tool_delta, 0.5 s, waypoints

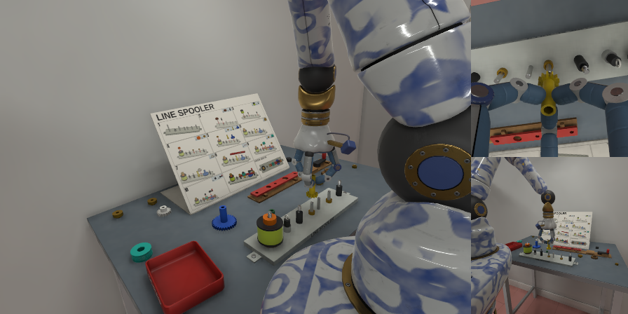R 162 290 564, -2 100 0, -100 -2 -1, 9, tips 0 -13 132, 10 6 132, -11 6 132. Base. Camera 1185, -3 35 94, 100 8 0

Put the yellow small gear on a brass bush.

R501499512500499498491t500506496i492495494m508493494
